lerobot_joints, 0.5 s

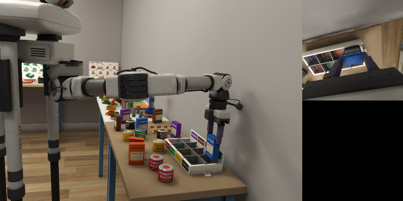R joints 40 99 -91 79 -81 91 -160, 837 -6 130, -1 0 -100, 32 -95 0, 59. Torso joints 607. Base. Camera 621 -958 452, -4 98 -20, 100 6 6
{"j1.pos": 40.0, "j2.pos": 98.9, "j3.pos": -90.9, "j4.pos": 78.5, "j5.pos": -81.0, "j6.pos": 91.2, "j7.pos": -160.1, "grip.pos": 54, "t1.pos": 607.2, "forward.pos": 0.0, "left.pos": 0.0, "turn_left.pos": 0.0}

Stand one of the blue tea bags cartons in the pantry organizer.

{"j1.pos": 39.7, "j2.pos": 96.1, "j3.pos": -93.1, "j4.pos": 78.6, "j5.pos": -83.2, "j6.pos": 88.4, "j7.pos": -160.0, "grip.pos": 53, "t1.pos": 607.2, "forward.pos": -0.1, "left.pos": 0.1, "turn_left.pos": 0.0}
